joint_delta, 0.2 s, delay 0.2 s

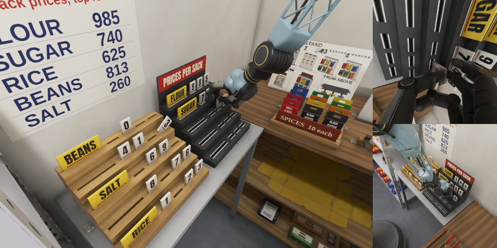R joints 64 50 19 116 2 -19 -45, 574 -516 948, 50 -32 -80, 82 -13 56, 0, tips 0 7 165, 30 50 178, 0 29 179, -30 -25 119. Torso joints 659. Camera 456 196 1364, 29 -74 -61, -93 -37 1

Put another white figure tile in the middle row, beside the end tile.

R491508495495504496500500t500500500i500500500m500497499r500500500
